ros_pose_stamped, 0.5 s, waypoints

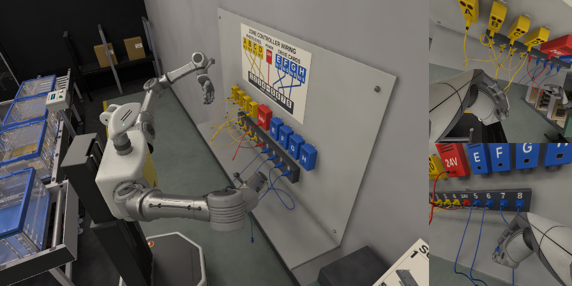R 581 -23 897, -16 63 -76, 97 25 1, 10, tips 15 32 134, 17 69 135, 7 47 80, -11 43 71. L 440 402 1172, -24 -89 -38, -38 -27 88, 21, tips 16 -32 134, 25 -69 136, 6 -70 135, -11 -70 131. Base. Camera 365 -898 1856, 5 80 -60, 99 -14 -10
right_pose: {position: {x: 0.5809, y: -0.0229, z: 0.8971}, orientation: {x: -0.575, y: -0.743, z: -0.212, w: 0.270}}
right_gripper: {position: 0.0103}
right_thumb: {thumb_x: 0.0155, thumb_y: 0.0317, thumb_z: 0.1340}
right_index: {index_x: 0.0167, index_y: 0.0692, index_z: 0.1352}
right_middle: {middle_x: 0.0066, middle_y: 0.0471, middle_z: 0.0803}
right_ring: {ring_x: -0.0106, ring_y: 0.0430, ring_z: 0.0711}
left_pose: {position: {x: 0.4405, y: 0.4023, z: 1.1719}, orientation: {x: 0.798, y: -0.233, z: 0.011, w: 0.556}}
left_gripper: {position: 0.0210}
left_thumb: {thumb_x: 0.0155, thumb_y: -0.0322, thumb_z: 0.1344}
left_index: {index_x: 0.0251, index_y: -0.0691, index_z: 0.1356}
left_middle: {middle_x: 0.0063, middle_y: -0.0696, middle_z: 0.1352}
left_ring: {ring_x: -0.0112, ring_y: -0.0698, ring_z: 0.1313}
base: {forward: 0.0000, left: 0.0000, turn_left: 0.000}

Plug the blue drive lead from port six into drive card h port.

right_pose: {position: {x: 0.5498, y: -0.0167, z: 0.8736}, orientation: {x: -0.763, y: -0.540, z: -0.295, w: 0.198}}
right_gripper: {position: 0.0099}
right_thumb: {thumb_x: 0.0153, thumb_y: 0.0318, thumb_z: 0.1340}
right_index: {index_x: 0.0157, index_y: 0.0695, index_z: 0.1352}
right_middle: {middle_x: 0.0065, middle_y: 0.0471, middle_z: 0.0802}
left_pose: {position: {x: 0.4407, y: 0.4024, z: 1.1717}, orientation: {x: 0.798, y: -0.233, z: 0.011, w: 0.556}}
left_gripper: {position: 0.0212}
left_thumb: {thumb_x: 0.0156, thumb_y: -0.0323, thumb_z: 0.1344}
left_index: {index_x: 0.0245, index_y: -0.0691, index_z: 0.1354}
left_middle: {middle_x: 0.0063, middle_y: -0.0694, middle_z: 0.1353}
left_ring: {ring_x: -0.0112, ring_y: -0.0705, ring_z: 0.1313}
